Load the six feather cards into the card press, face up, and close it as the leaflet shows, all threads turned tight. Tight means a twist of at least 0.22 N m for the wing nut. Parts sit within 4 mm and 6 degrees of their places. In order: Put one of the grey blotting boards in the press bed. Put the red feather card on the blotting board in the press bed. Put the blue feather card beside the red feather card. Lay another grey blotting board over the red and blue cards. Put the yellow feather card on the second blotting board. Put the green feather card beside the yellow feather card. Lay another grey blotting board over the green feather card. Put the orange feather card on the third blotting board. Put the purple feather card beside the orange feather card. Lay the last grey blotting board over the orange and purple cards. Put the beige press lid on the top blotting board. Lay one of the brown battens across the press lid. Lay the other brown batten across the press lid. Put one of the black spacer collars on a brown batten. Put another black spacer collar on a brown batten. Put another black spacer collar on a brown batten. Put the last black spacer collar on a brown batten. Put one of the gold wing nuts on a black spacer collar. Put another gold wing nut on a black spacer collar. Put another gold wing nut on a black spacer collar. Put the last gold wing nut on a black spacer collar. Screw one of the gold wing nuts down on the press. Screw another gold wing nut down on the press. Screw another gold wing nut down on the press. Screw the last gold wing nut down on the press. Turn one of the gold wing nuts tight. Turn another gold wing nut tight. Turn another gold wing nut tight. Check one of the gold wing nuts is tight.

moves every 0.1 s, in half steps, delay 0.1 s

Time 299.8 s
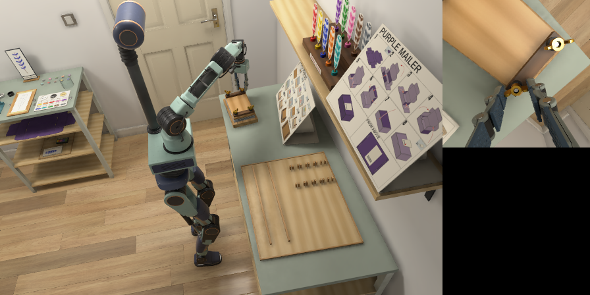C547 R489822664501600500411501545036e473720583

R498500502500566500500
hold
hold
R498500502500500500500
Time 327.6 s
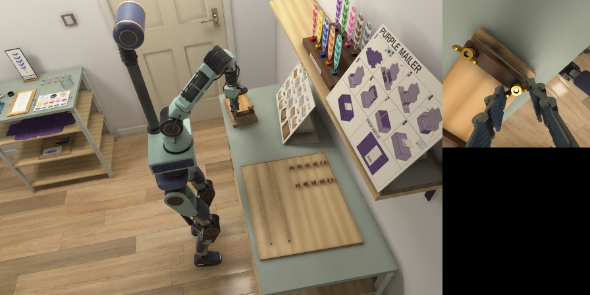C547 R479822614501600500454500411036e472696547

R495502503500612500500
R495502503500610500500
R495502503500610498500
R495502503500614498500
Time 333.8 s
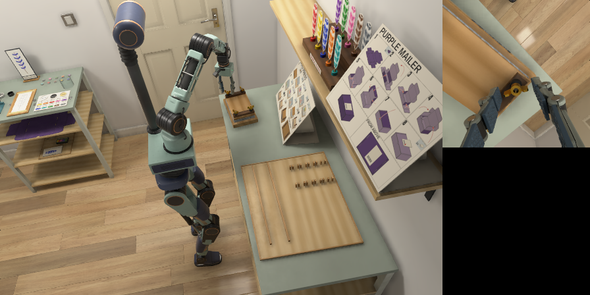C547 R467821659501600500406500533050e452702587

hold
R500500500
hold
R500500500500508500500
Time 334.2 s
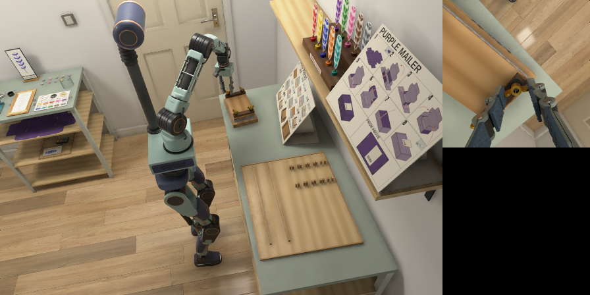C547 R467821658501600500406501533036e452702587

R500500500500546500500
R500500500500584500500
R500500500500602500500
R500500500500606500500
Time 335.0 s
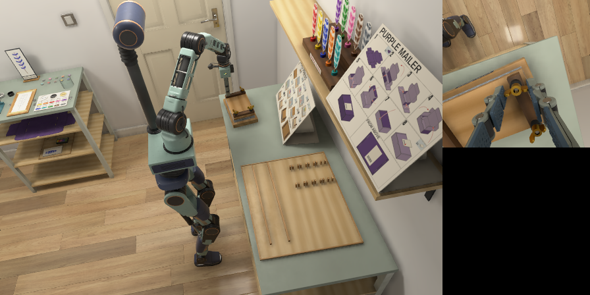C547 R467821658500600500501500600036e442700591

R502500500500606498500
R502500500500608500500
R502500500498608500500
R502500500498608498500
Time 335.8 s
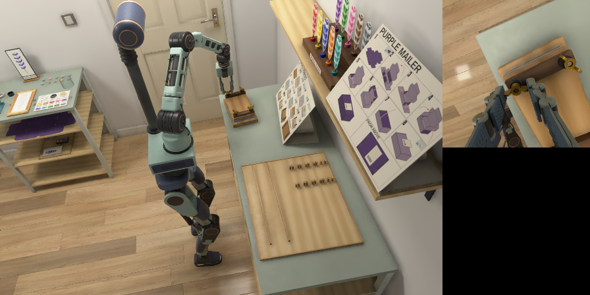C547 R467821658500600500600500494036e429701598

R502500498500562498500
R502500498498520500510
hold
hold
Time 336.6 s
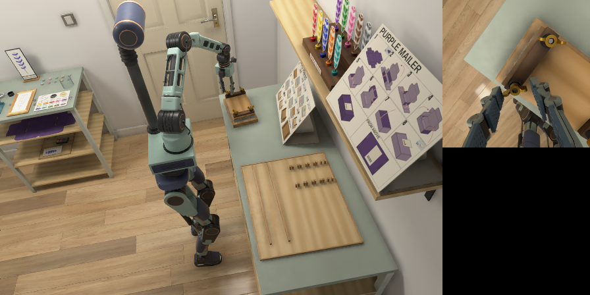C547 R468821658500600500590500457047e425702599

R500500502502400500500
R502500500502382500500
R500500498500380500500
R500500502500384500500
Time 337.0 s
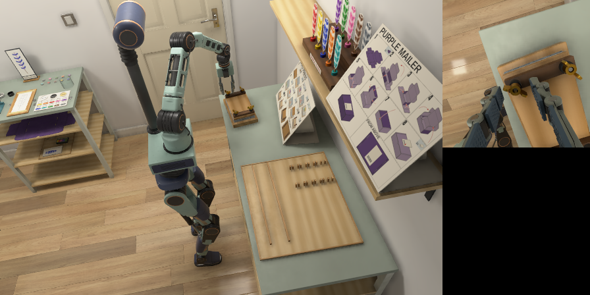C547 R468821658501600500596499526047e429701597

R500500502500382500500
R502500500500382500500
R500500500500384502500
R498500500500382502500
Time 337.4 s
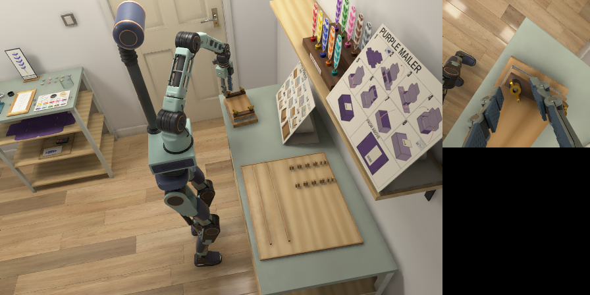C547 R468821658501600500539499592047e436700594

R498500500500384500500
R500500500500382500500
R500500500500384500500
R500500500500380502500
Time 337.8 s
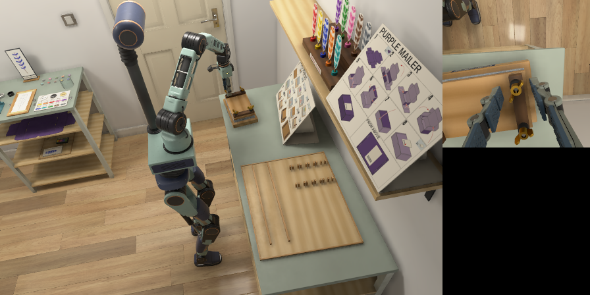C547 R468821658501600500453500589047e443700591

R498500500500382502500
R500500500500384500500
R498500500500380500500
R500500500500382500500
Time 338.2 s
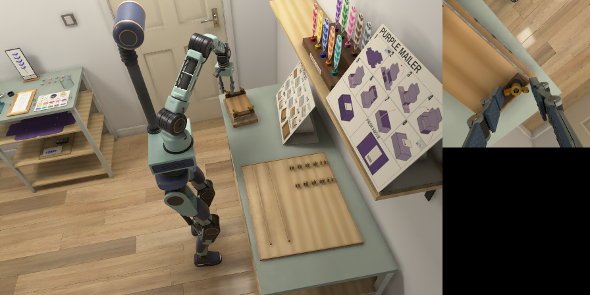C547 R467821658501600500402501518047e451702587

R500500498500384500500
R500500498500382500500
R500500498500382500500
R500500500500382500500
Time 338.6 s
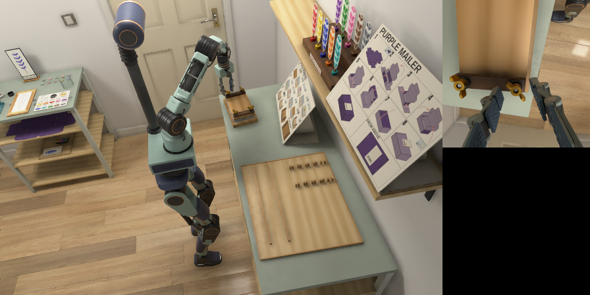C547 R467821658501600501425501434047e458704584

R500502500498384500500
R502502500498384500500
R502500500500380502500
R502500498500382502500
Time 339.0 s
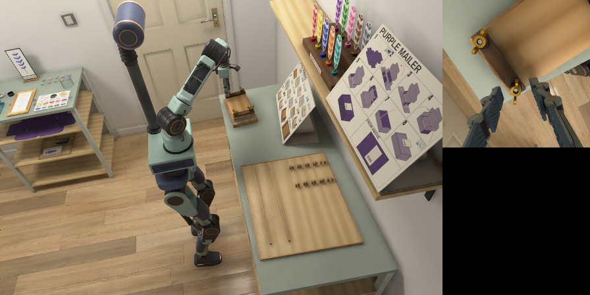C547 R468821658501600500504500400047e465708582

R500500498500384500500
R500500502500382500500
R500500500500388500500
R500502500500432502500
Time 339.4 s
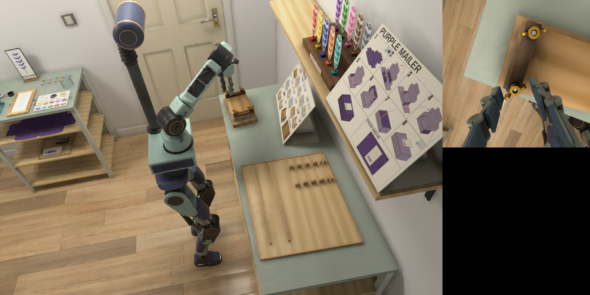C547 R468821658501600500580499440047e472713579

R500500500500478500500
hold
hold
R498502502
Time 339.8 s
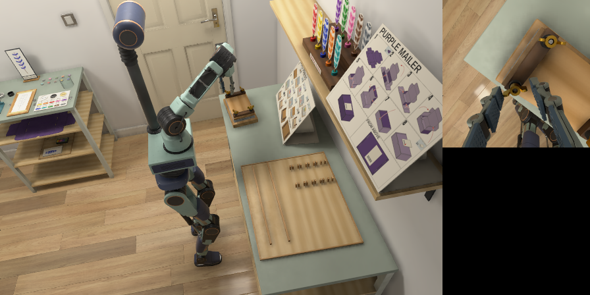C547 R468821658501600500590499457047e474715578

hold
hold
R500500500502500500480
hold
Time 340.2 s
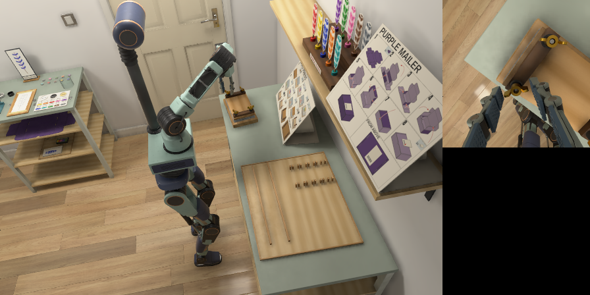C547 R468822658501600500590499457047e473715579

hold
hold
R500500500500508500500
R500500500500546500500
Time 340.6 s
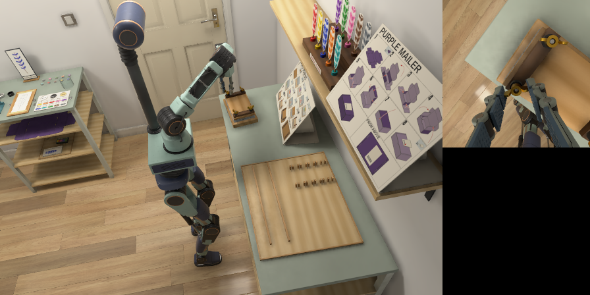C547 R467822658501600501590500456036e474715578

R498500500500588500500
R498500500500606500500e478482509
R498500500500610502500
R498500500500610502500
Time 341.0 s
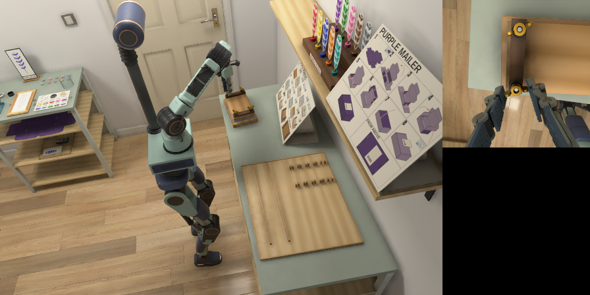C547 R467822658501600501545500411036e470712580

R498500500500612500500
R496500499500612500500
R496500499500610500500
R496500501500610500500
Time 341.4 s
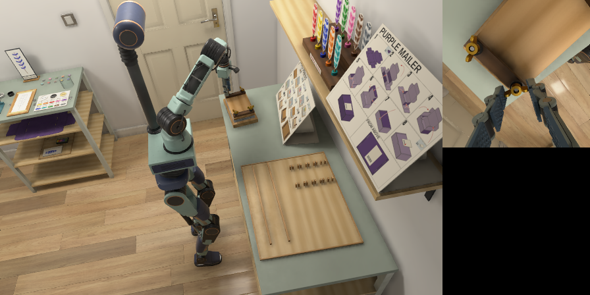C547 R467822658500600501463501407036e464707582

R496500501500608500500
R496500501500612500500
R496500501500612500500
R496500501500610500500
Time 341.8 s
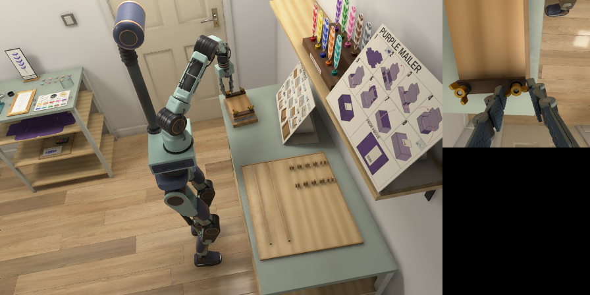C547 R467822658500600501406501465036e457704585

R496500501500608500500
R498500502500610500500
R497500504500610500500
R497500504500612500500
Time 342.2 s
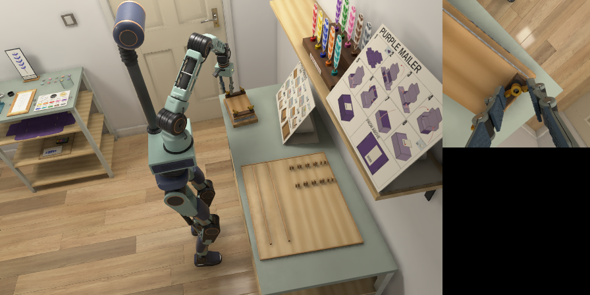C547 R467822658501600501411500545036e450701588

R497500504500610500500
R497500504500610500500
R497500504500610500500
R498500502500610500500
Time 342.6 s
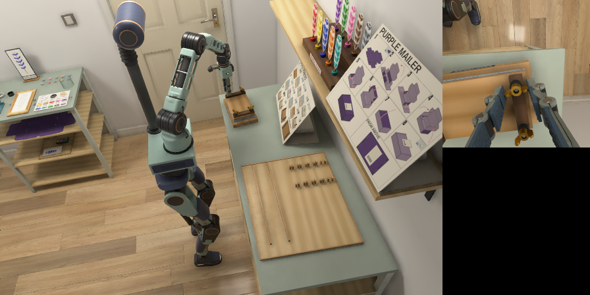C547 R467822658500600500474500597036e443700591

R498500502500608498500
R500500502500610498500
R500500502500610500500
R500500502500612500500
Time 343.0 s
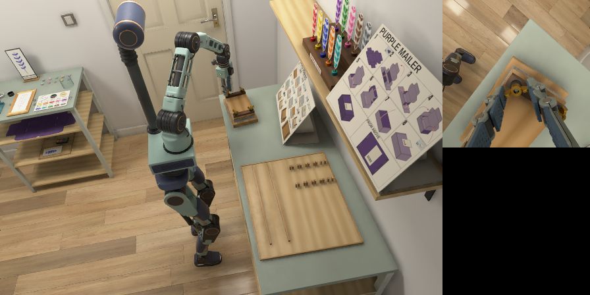C547 R467822658501600500555499584036e435700594

R500500502500610500500
R500500502500610500500
R500500500500610500500
R498500500500610500500
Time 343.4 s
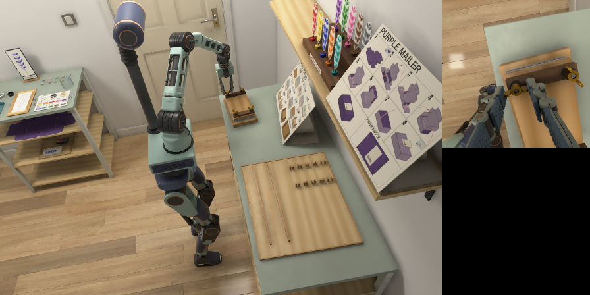C547 R467822658500600501599500515036e429701597

R498502500500600500500
R498500500500564500500
R498500500500524500510
hold
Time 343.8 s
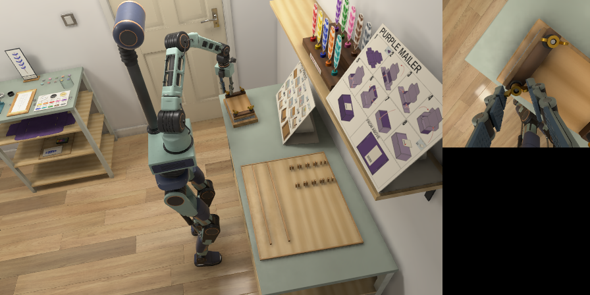C547 R467822658500600501590500457036e423702600

hold
hold
hold
hold
R502500500498450500500
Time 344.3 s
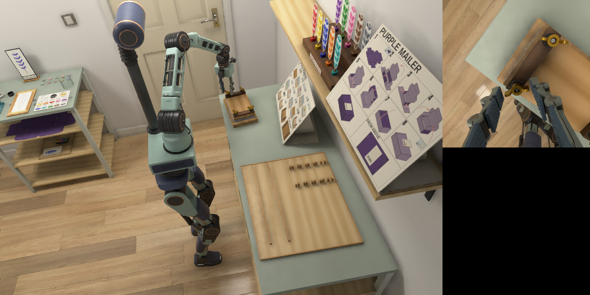C547 R467822658500600501590500457047e423702600

R502500500498400500500
R502500500500382500500
R500500500502380500500
R500500502500380500500
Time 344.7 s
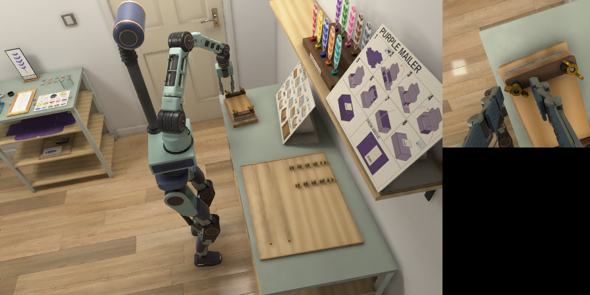C547 R467822658501600500597499526047e427701598

R502500502500382500500
R500500502500382500500
R500500500500384500500
R498500500500384500500
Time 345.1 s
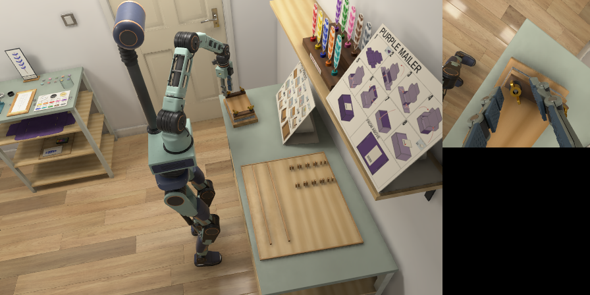C547 R467822659501600501540499592047e435700595

R498500500500382500500
R500500500500382500500
R500500500498382500500
R500500500498382500500
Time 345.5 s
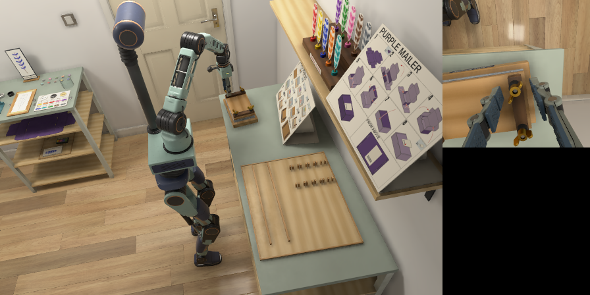C547 R467822659501600501453500589047e442700591

R498500500500380502500
R500500498500382502500
R500500498500382500500
R500502500500382500500
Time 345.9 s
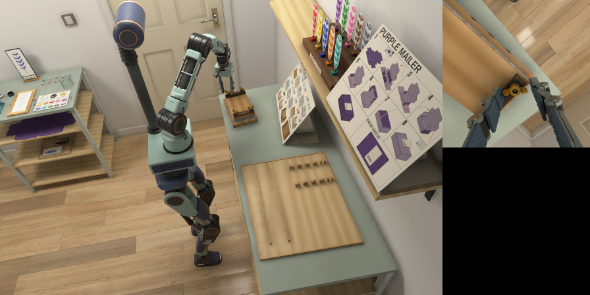C547 R467822659501600501402500519047e450701588

R500502500500382500500
R500500500500384500500
R500500498500382500500
R500500498500382500500
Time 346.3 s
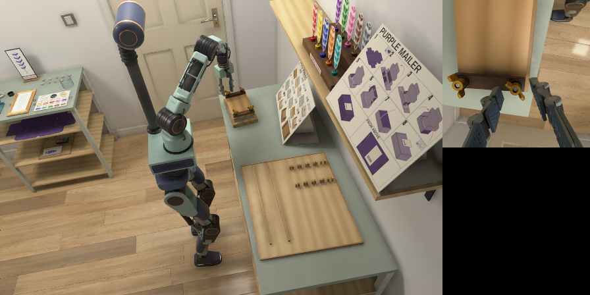C547 R467822659501600501424501435047e457704585

R500500498500382500500
R500500500500380500500
R502500500500382500500
R502500500500384500500
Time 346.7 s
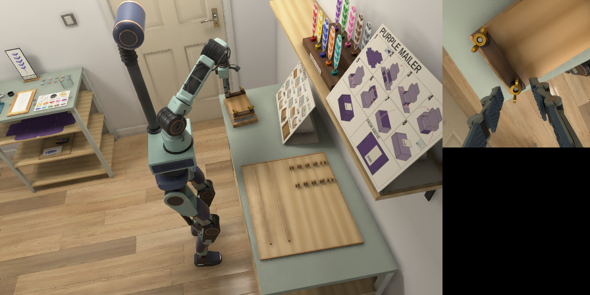C547 R467822658500600501504501400047e464708582

R500500500500384500500
R500500500500382500500
R502502500500388500500
R502500500500430500500
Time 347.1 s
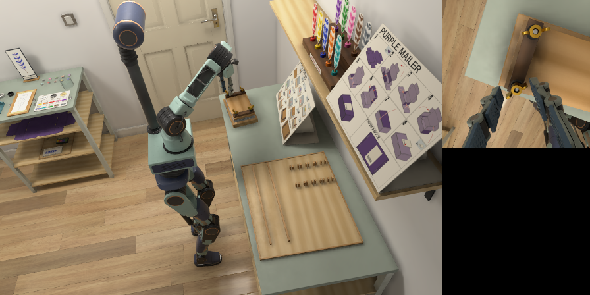C547 R467822658500600500580500440047e471713579

R500500500500476500500
hold
hold
hold
R500500500500500500480
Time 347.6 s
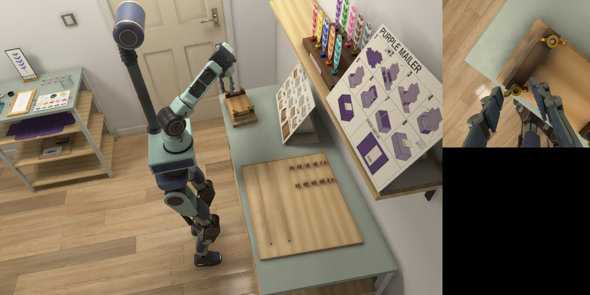C547 R468822658500600500590500457047e473715579

hold
hold
R500500500
R500500500500508500500
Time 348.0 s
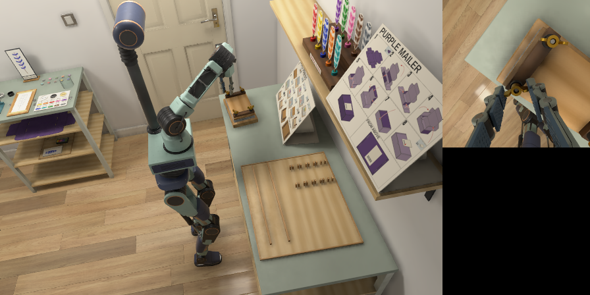C547 R467822658500600500590500457037e473715579

R498500500500548500500
R498500500500590498500
R498500500500608498500e477480509
R498500500500612500500
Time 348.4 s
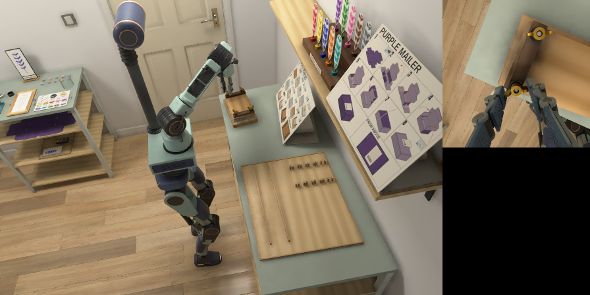C547 R467822658501600501570500429036e470712579

R498500500500610500500
R496500499500612500500
R496500499500610500500
R496500501500610500500
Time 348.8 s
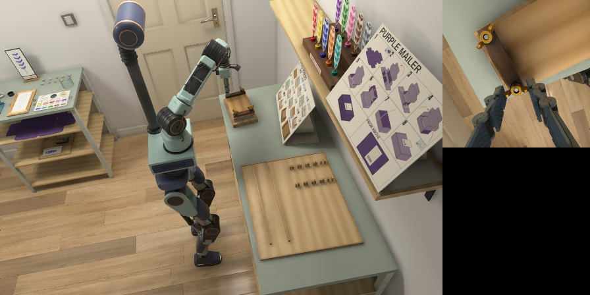C547 R467822658501600500493501400036e465708582

R496500501500612500500
R496500501502612500500
R496500501502610500500
R496500501500612500500
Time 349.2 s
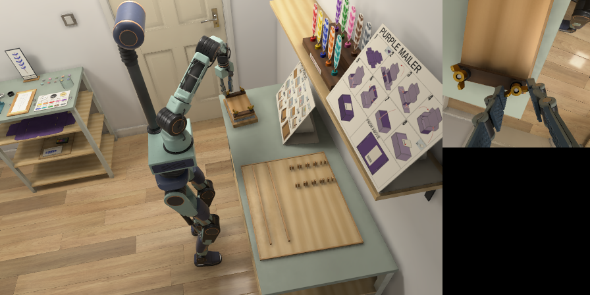C547 R467822658501600500422501438036e458704585

R496500501500612500500
R495500503500612500500
R495500503500610500500
R495500503500610500500
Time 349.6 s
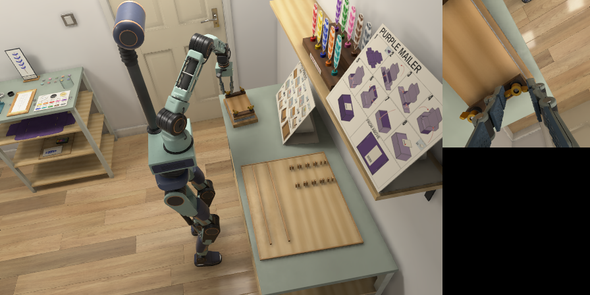C547 R467822658501600500402501519036e450702588

R495500503500614498500
R497500504500612498500
R497500504502610500500
R497500504502612500500
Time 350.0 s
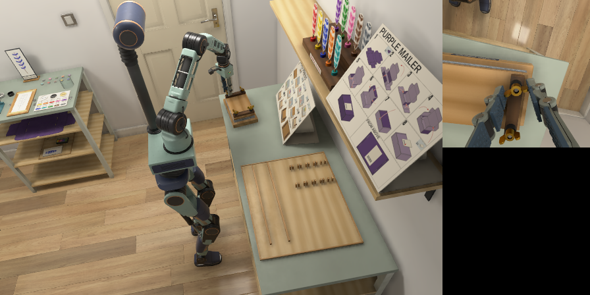C547 R467822658501600500448500585036e443700591

R497500504500612500500
R497500504500612498500
R498500502500610498500
R498500502502610500500
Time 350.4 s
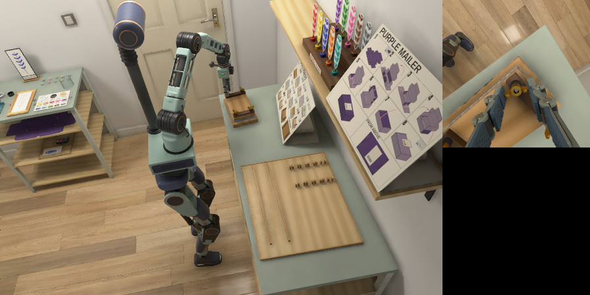C547 R467822658501600500530500596036e436700594

R498500502502612500500
R498500502500610498500
R498500502500610498500
R498500502500610498500
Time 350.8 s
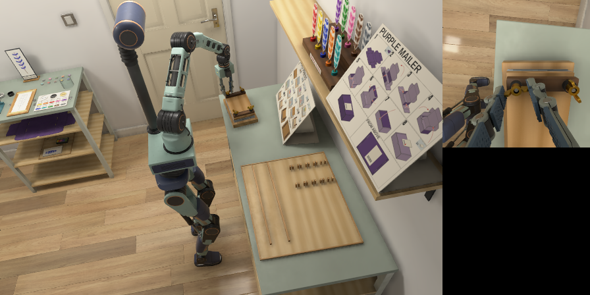C547 R467822658500600500591500541036e429701597

R498500500500610498500
R498502500500604498500e459512516
R498500500500566498500
R498500500500524498510
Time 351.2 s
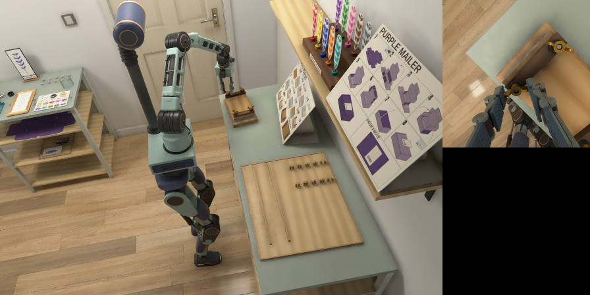C547 R467822658500600500592500462036e422703601

hold
hold
hold
hold
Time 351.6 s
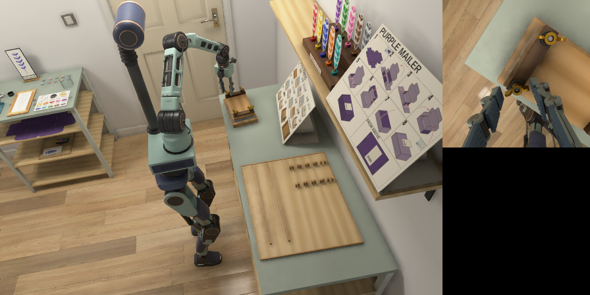C547 R467822658501600501588499452047e420703601

hold
R500502500500450500500
R502502500500400500500
R502498500498384500500
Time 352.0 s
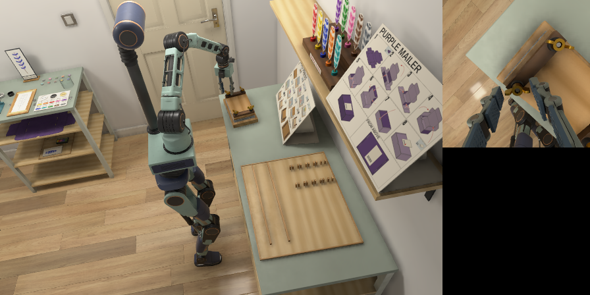C547 R467822658501600501597499477047e421703600

R500498502498382500500
R500500502500382502500
R502500500500380502500
R502500500500382500500
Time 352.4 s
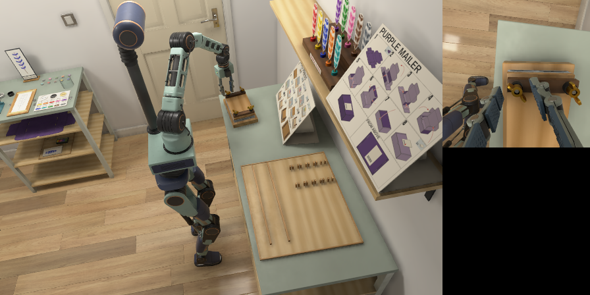C547 R467822659501600500580499561047e429701597

R498500502500380500500
R498500502500380500500
R500498500500384500500
R500500500498382500500
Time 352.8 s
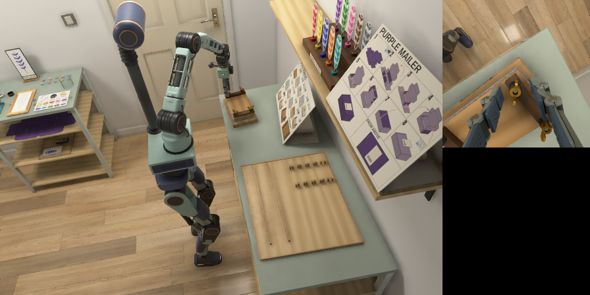C547 R467822659501600501501499600047e436700594

R500500500498384500500
R498500500500382500500
R498500498500380502500
R500500498498384500500
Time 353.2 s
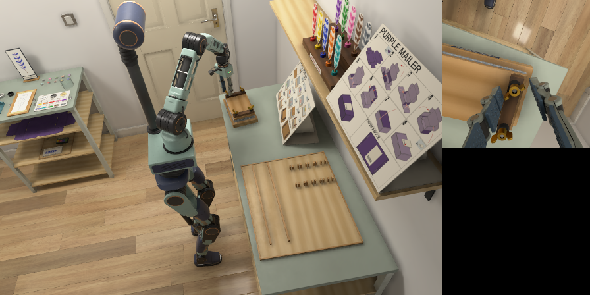C547 R467822659501600501423501563047e444700591

R500502500498382500500
R498500500500382500500
R500500500500384502500
R500500498498382500500
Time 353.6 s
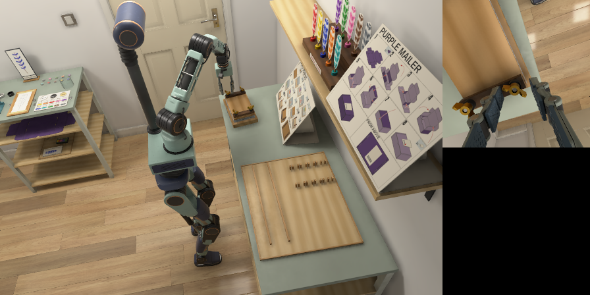C547 R467822659501600501402501480047e451702587

R500500498500382500500
R500500498500382500500
R502502498498384500500
R500502500498380500500
